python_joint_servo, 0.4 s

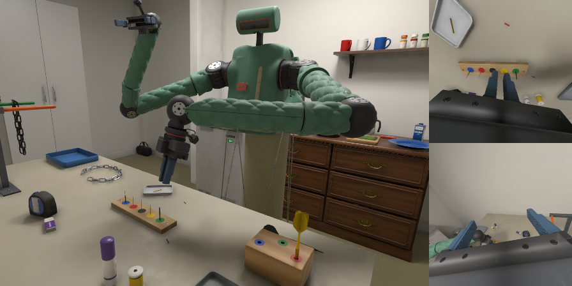R joints 55 45 -11 135 -126 79 34, 676 -253 1421, 89 43 -17, 42 -90 -7, 110. L joints 73 34 -79 97 -116 80 -136, 861 74 926, 28 -9 -95, 31 95 0, 13. Torso joints 694. Camera 1362 573 1210, -81 -53 -24, -55 84 2
right.servo_j([0.961, 0.788, -0.191, 2.348, -2.200, 1.378, 0.599])
right.gripper.move(0.110)
left.servo_j([1.281, 0.595, -1.385, 1.696, -2.021, 1.394, -2.366])
left.gripper.move(0.013)
torso.move(0.694)

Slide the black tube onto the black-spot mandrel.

right.servo_j([0.957, 0.790, -0.188, 2.347, -2.198, 1.375, 0.597])
left.servo_j([1.239, 0.667, -1.376, 1.685, -2.152, 1.207, -2.405])
